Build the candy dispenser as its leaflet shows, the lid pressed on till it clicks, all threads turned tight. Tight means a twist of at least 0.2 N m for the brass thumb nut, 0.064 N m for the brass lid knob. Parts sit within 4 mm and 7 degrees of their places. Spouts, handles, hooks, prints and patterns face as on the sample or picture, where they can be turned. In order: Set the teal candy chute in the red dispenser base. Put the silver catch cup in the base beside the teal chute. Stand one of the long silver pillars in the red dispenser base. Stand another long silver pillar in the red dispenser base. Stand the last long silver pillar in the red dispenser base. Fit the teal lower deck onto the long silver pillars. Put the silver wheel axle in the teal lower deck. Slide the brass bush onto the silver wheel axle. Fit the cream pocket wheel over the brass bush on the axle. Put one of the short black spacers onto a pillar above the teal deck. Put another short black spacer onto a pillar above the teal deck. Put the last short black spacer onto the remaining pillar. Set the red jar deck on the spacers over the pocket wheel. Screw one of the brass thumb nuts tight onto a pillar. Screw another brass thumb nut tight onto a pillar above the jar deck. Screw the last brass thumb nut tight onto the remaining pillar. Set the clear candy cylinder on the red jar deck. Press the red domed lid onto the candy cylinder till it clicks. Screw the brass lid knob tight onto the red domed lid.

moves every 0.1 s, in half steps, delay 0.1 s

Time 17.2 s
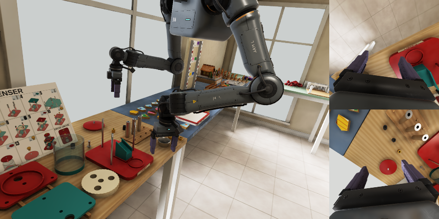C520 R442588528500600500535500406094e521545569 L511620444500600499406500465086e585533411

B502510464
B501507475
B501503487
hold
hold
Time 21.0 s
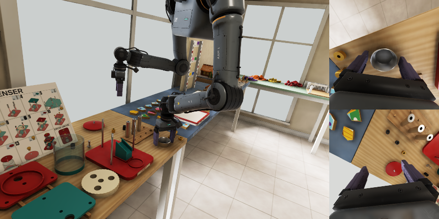C520 R445588533500600500526500403094e529545566 L515634486500600500413500450080e554543414

hold
hold
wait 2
L501492494
L503482488
L507480467500496500500
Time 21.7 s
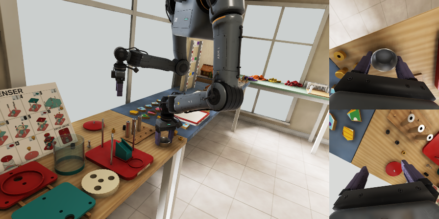C520 R445588533500600500526500403094e529545566 L515633486500600500413500450066e555542413

L512480443500494500500
L515482418500492500500
L517484404500490500500
L511482396500488500500
L498480398500488500500
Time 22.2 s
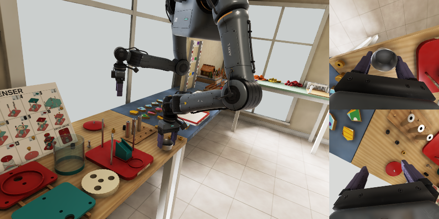C520 R445588533500600500526500403094e529545566 L518628468500600500417500445066e565535401

L473480405500488500500e539474482
L449480413500488500500
L425480429500488500500
L415482444500488500500
L406482456497488500500
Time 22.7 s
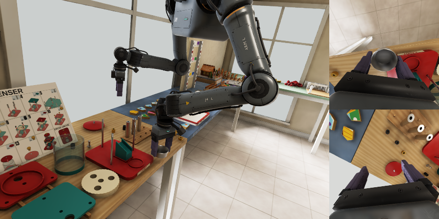C520 R445588533500600500526500403094e529545566 L508622444500600501423500436066e574531400

L407486460497490500500
L421502469500492500500
L443516478500494500500
L472522489
L492522496
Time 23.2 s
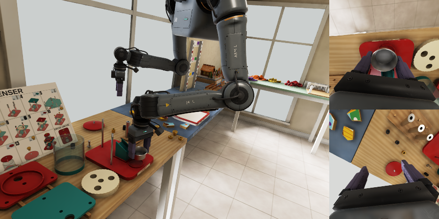C520 R445588533500600500526500403094e529545566 L486622434500600500430500429066e562541413

hold
L500502500
hold
hold
L500500500
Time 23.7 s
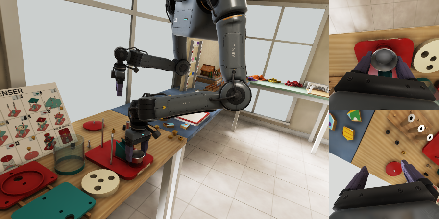C520 R445588533500600500526500403094e529545566 L485625434500600500430500429066e561541411

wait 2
L500502500
L502506499
L502508499
L500508500
L500508500
L500508500
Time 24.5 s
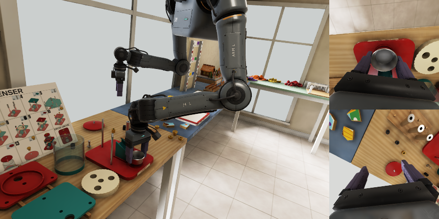C520 R445588533500600500526500403094e529545566 L485626434500600500430500429066e560540410

L500508500
L500510500
L500510500
L500508500
L500506500
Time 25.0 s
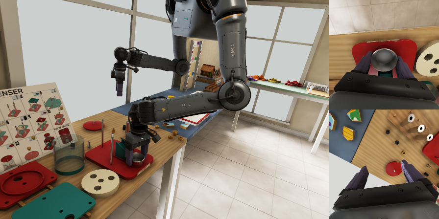C520 R445588533500600500526500403094e529545566 L485629434500600500430500429066e559540408

hold
hold
L503502500500500500514
hold
hold
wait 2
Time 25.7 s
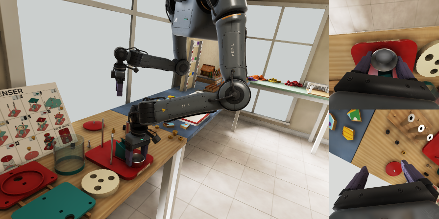C520 R445588533500600500526500403094e529545566 L485630434500600500430500429068e559540408

L500502500
hold
hold
hold
Le490498490
L498498501e476492468
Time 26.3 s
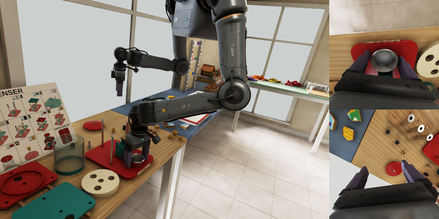C520 R445588533500600500526500403094e529545566 L485630434500600500430500429080e559540408

Le461484449
Le456480446
Le457478450
L502502499e455478454
Le453476455
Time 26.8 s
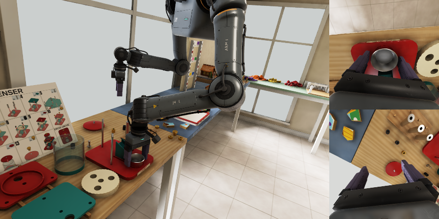C520 R445588533500600500526500403094e529545566 L485630434499600500430500429080e550536396

Le451474459
Le451472465
Le450472468
Le450472470
Le448472474
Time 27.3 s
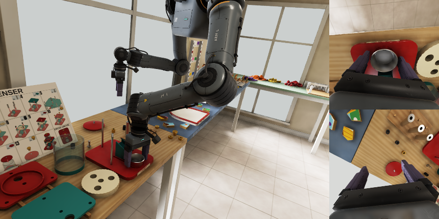C520 R445588533500600500526500403094e529545566 L485630434499600500430500429080e537528385

Le449470479
L500498500e448470482
Le446470486
Le447470490
L500500500e447470493
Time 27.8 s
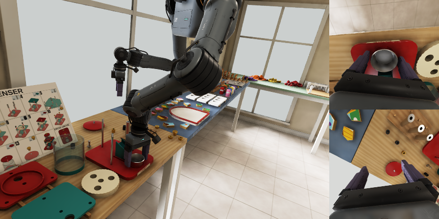C520 R445588533500600500526500403094e529545566 L485630434499600500429500429080e523520380

Le445470497
Le443470501
Le442468504
Le443468508
Le459476509
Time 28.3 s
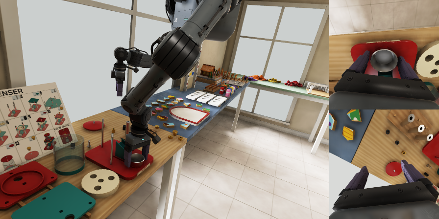C520 R445588533500600500526500403094e529545566 L485630434499600500429500429080e508511379

hold
L502500499
hold
hold
R503504508500502500500 L500490500
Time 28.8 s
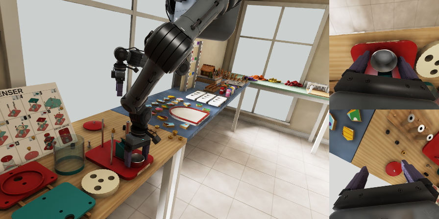C520 R445588533500600500526500403094e529545566 L485630434500600500429500429080e502508380

R506508518502506499500 L500478500
R513514533503512498500 L498460501
R519522548503516498500 L498442504
R530528565505520496500 L498426517499510498500e485468487
R534528575506522495500 L497422535499520498460e470470500
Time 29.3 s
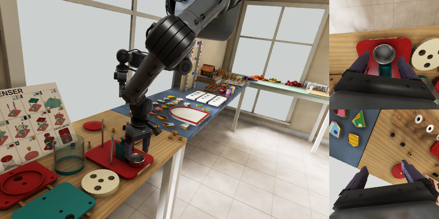C520 R449592542502600502516501401094e533543567 L485619435500600500429500430080e503504377

R529522571508520497500 L491442554500530500500e457484520
R526518558506516498500 L493466566500536500500
R519512541506512498500 L493484570499540498500
R511506524504508499500 L493490570499540498500
R504504512 L492496569500540500500
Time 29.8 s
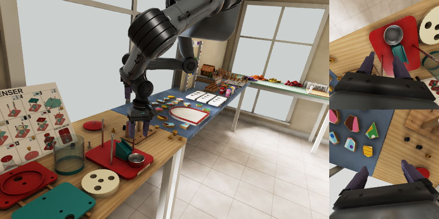C520 R456597557505600507500507400094e542540570 L484607451500600500410500456045e492502383

L493498570500540500500
L493500570500540500500e454508568
L494500575502540499500e456506571
L499500581503540498500e462506572
L493500570500538500500
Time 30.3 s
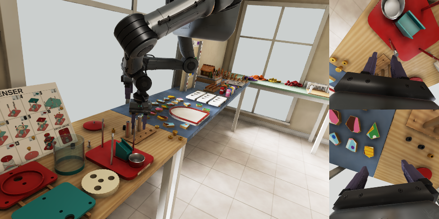C520 R456598559505600507500507400094e542540571 L482607470500600500400501492040e480504401

L491498567500538500500
L493500570500540500500
L493500570500540500500
L493498570500540500500
L492498569500538500500
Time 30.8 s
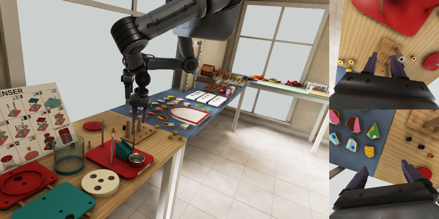C520 R456598558505600507500507400094e542540571 L480607490501600500405501530040e473506421

L492500569500538500500
L494500568500538500500e489490574
L493498566500538500500
L492498556500532500500
L497500545500526500500e504504542
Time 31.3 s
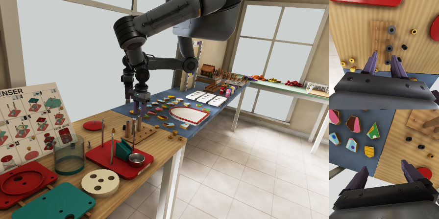C520 R456598558505600507500507400094e542540571 L478607508501600500421501562040e470504441

L499500531500518500500e509512526
L497500520500510500500e508512511
hold
hold
L500500500
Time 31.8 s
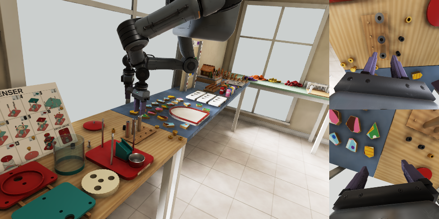C520 R456598558505600507500507400094e542540571 L478607514501600499429501571040e471506448

hold
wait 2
L504508502
L507520502501502502500
L507536502e519526498
L504544502e528540497
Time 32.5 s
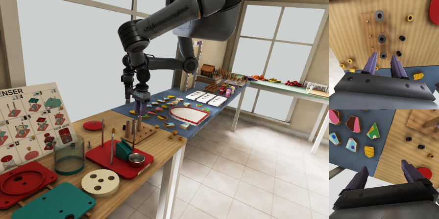C520 R456598558505600507500507400094e542540571 L479610515500600500430500571040e472507449

L504540502e525536496
L501528502e516522498
Le509510498
L500504500
hold
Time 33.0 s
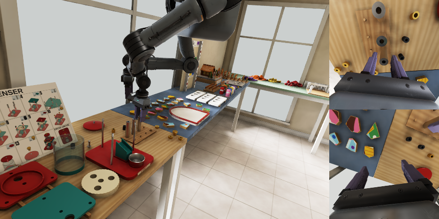C520 R456598558505600507500507400094e542540571 L479617515500600500430500571040e477514449

L500500500500500500470
hold
hold
hold
hold
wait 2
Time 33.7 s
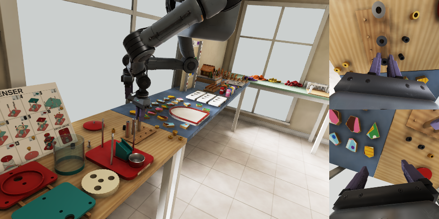C520 R456598558505600507500507400094e542540570 L479617515500600500430500571020e477514449

hold
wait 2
L500492500
L500482500
L500472500
L500462500
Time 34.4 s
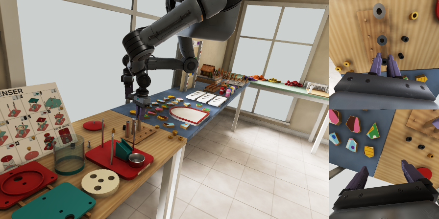C520 R456598558505600507500507400094e542540570 L479615515500600500430500571020e477514448

L500444500
L500428493500502500500
L499416476500506500500e464450469
L498414451500512500500e450416460
L499426426499520498500e447396447
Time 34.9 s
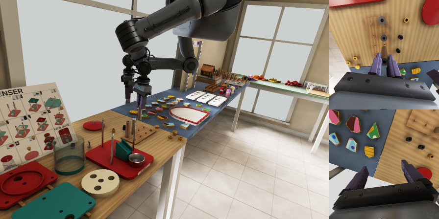C520 R456598558505600507500507400094e542540570 L479596512499600501432499573020e471506443

L501440409499524498500e461402432
L502452400499526498500e480426415
L501456399499526498500
L501456399499526498500
L501456399500526500500
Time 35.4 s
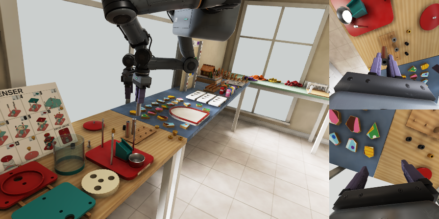C520 R456598558505600507500507400094e542540570 L479581486500600500451500587020e463484423

L499458400500526500500
L499462403499526498500
L500480417499522498500
L501500439500516500500
L501514469500508500500
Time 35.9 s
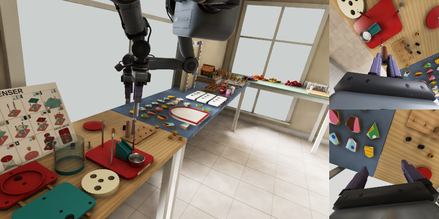C520 R456598558505600507500507400094e542540570 L479572461500600500472500596020e470472396

L499518488
L499514498
L500506500500500500500
hold
hold
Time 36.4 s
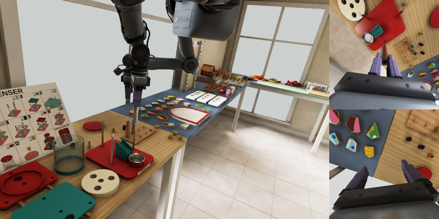C520 R456598558505600507500507400094e542540570 L479576458500600500474500597020e473473392

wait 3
L501500502
L501504502
L500508503
L501508504
L501506504
L501508502
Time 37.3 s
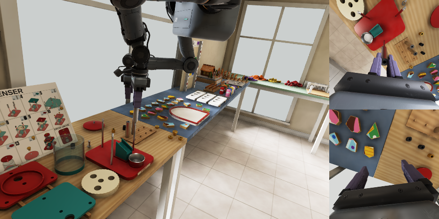C520 R456598558505600507500507400094e542540570 L479577459500600500474500597020e473474393

L501508502
L501506502
L500506500
L502508499
L502508499
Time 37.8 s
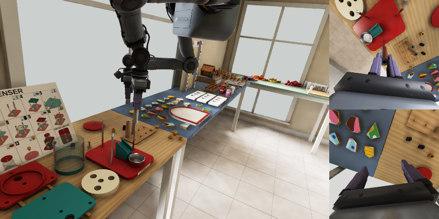C520 R456598558505600507500507400094e542540571 L479579459500600500474500597020e473476394

L500506500
L497504500
hold
L500500500
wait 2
L500510500
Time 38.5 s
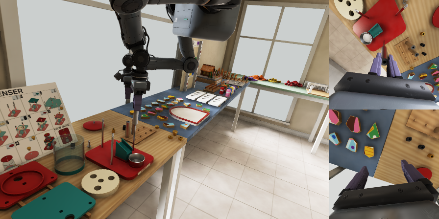C520 R456598558505600507500507400094e542540570 L479580459500600500474500597020e473477394

L500522500
L501540502
L501560502
L504586502
L500580500
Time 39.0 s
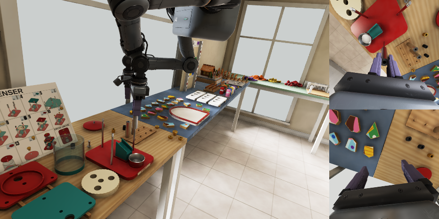C520 R456598558505600507500507400094e542540570 L479589459500600500474500597020e474483395

L500580500
L500578500
L500564500
L500548500e514534505
L500530500e517530499
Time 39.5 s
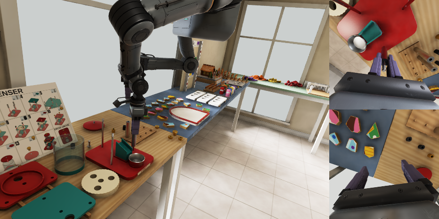C520 R456598558505600507500507400094e542540571 L479610459500600500474500597020e477496398

L500518500e516522495
L500508500
L500502500500500500514
hold
hold
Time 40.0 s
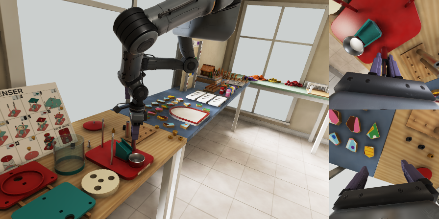C520 R456598558505600507500507400094e542540571 L479615459500600500474500597020e480501398

hold
hold
hold
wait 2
L500490500
L500478500
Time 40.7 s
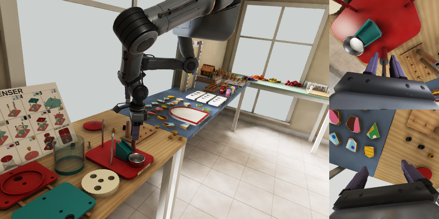C520 R456598558505600507500507400094e542540570 L479615459500600500474500597034e480501398

L499458498
L500440500
L498418504
L498408517
L493420543
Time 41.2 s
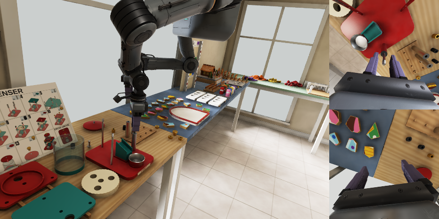C520 R456598558505600507500507400094e542540570 L479601459500600500474500597034e478494394

L489442571500500500506e455478562
L486474594
L484502601
L484518605499500498500
L485522602
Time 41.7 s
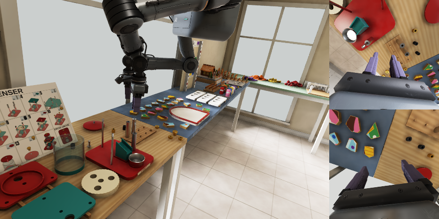C520 R456598558505600507500507400094e542540571 L476589479499600501474499597040e468491411

L484530598
L487540585
L492552556
L497558525
L498548504
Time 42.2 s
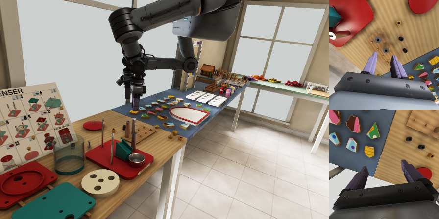C520 R456598559505600507500507400094e542540571 L473599503500600500474500597040e467500436

L498530501
L499514498
hold
hold
hold
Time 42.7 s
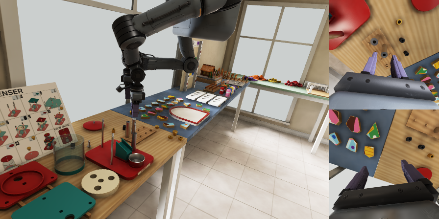C520 R456598558505600507500507400094e542540570 L473606504500600500474500597040e469503438

hold
L501510502
L502522503500502500500
L504536502
L503544500
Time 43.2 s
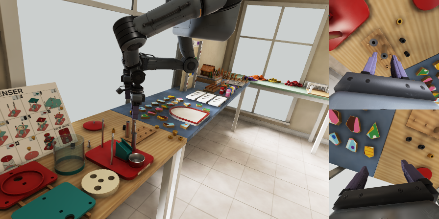C520 R456598558505600507500507400094e542540570 L473610504500600500475500597040e470504438

L503540500e508514514
L501526502
L500512500
L499504498
hold
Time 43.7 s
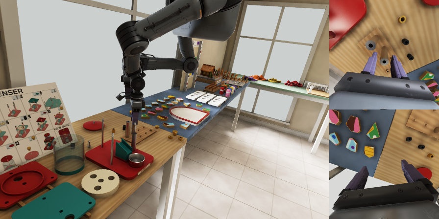C520 R456598558505600507500507400094e542540571 L473617504500600500475500597040e472508441

L500500500500500500470
hold
hold
hold
hold
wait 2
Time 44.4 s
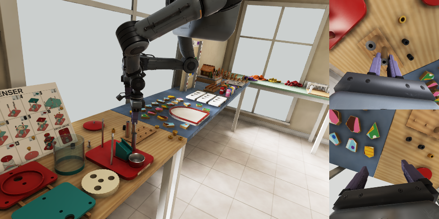C520 R456598558505600507500507400094e542540571 L473617504500600500475500597021e472508441

hold
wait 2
L500492500
L500482500
L498474501
L500466500
